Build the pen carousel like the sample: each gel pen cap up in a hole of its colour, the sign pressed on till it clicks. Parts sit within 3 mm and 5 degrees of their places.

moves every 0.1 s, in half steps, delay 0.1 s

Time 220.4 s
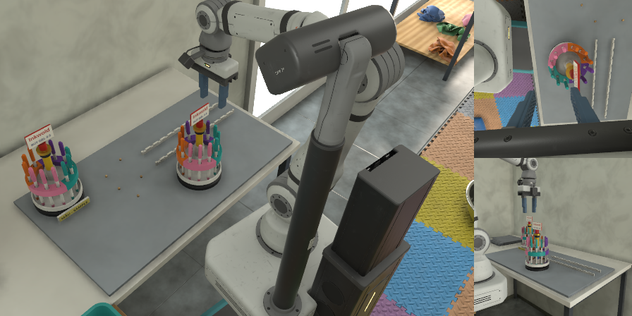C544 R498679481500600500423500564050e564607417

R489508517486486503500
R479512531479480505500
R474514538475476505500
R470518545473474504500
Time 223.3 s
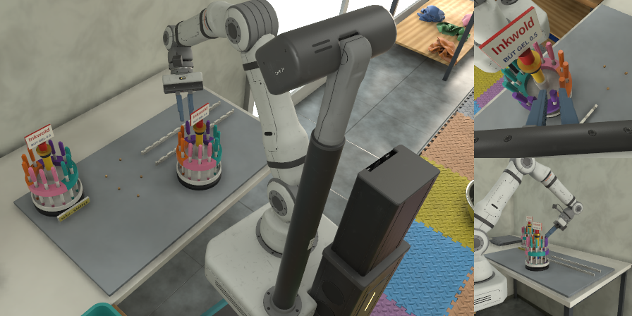C544 R480715500515571432401508486016e517623477

R501504496
hold
R500500500500500500492
hold
hold
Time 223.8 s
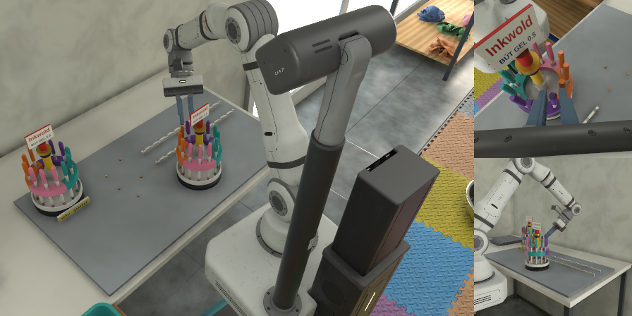C544 R480716500515572432401508486016e517623477

hold
hold
hold
hold
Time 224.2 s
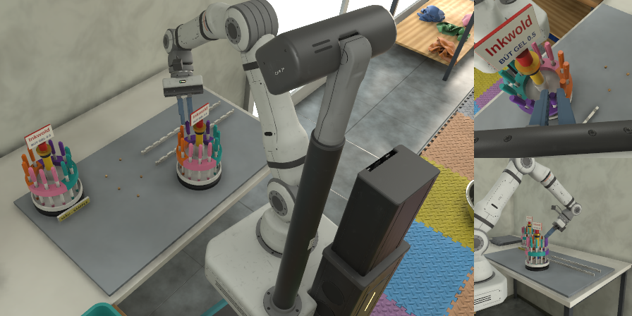C544 R480716500515572432401508486010e517623477

R503498499499500504500
R504496501498500506500
R506496502496500509500
R506498502498500511500
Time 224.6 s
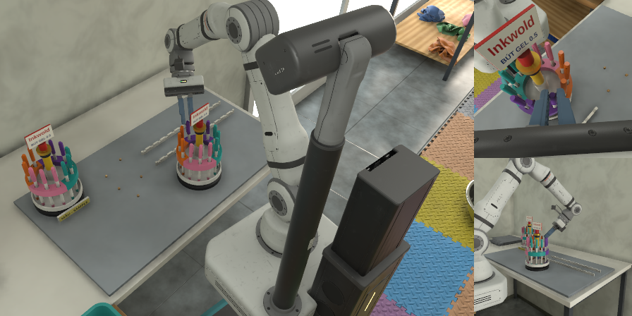C544 R480716500513571431401505486010e519622477

R506500502
R503502499
R500502500499500502500
hold
